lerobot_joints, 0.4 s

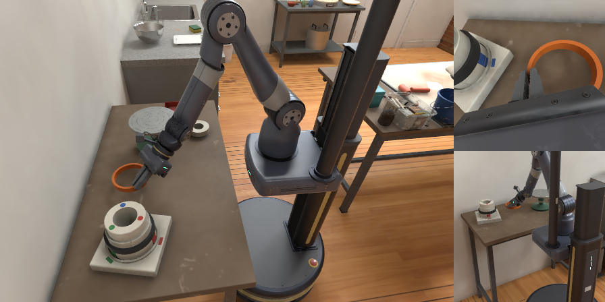R joints -10 42 109 137 24 26, 555 149 55, 64 39 -66, 52 -86 0, 6. Torso joints 515. Base. Camera 357 750 700, -11 -75 -65, -99 12 3
{"j1.pos": -9.9, "j2.pos": 41.8, "j3.pos": 109.3, "j4.pos": 137.3, "j5.pos": 23.8, "j6.pos": 25.9, "grip.pos": 6, "t1.pos": 515.1, "forward.pos": 0.0, "left.pos": 0.0, "turn_left.pos": 0.0}

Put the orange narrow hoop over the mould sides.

{"j1.pos": -9.9, "j2.pos": 40.6, "j3.pos": 109.4, "j4.pos": 135.6, "j5.pos": 23.0, "j6.pos": 27.8, "grip.pos": 0, "t1.pos": 515.0, "forward.pos": 0.0, "left.pos": 0.0, "turn_left.pos": 0.0}
